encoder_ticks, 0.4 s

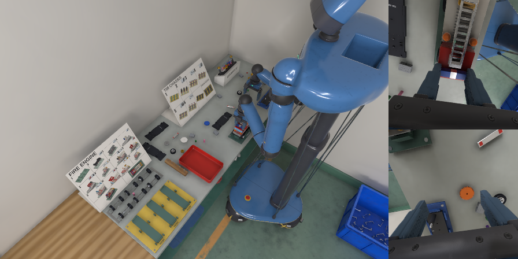R joints 0 -8 116 0 -107 91, 380 -216 116, 0 0 -100, 100 -1 0, 94. L joints -33 -14 121 0 -107 123, 300 72 118, 0 0 -100, -100 0 0, 44. Torso joints 800. Base. Camera -128 1117 1444, 38 -50 -78, -80 -61 0
2047,1955,3365,2047,826,3079,94,1670,1889,3427,2046,827,3451,44,800,0,0,2048

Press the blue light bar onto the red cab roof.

2047,1956,3363,2047,827,3079,94,1670,1890,3428,2047,827,3451,59,800,0,0,2048
